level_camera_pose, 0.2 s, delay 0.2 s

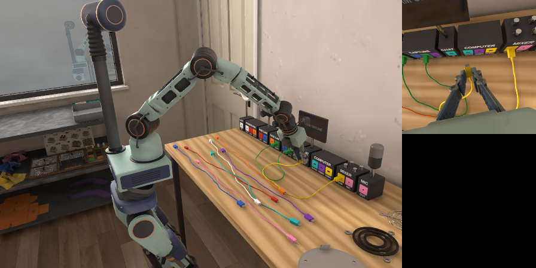R 401 590 1157, 40 86 31, 60 1 -80, 18. Base. Camera 685, -2 36 93, 100 6 0
R600648539540586531560501420018 B500500500

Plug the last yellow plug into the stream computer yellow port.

R614654529546586522543500410000
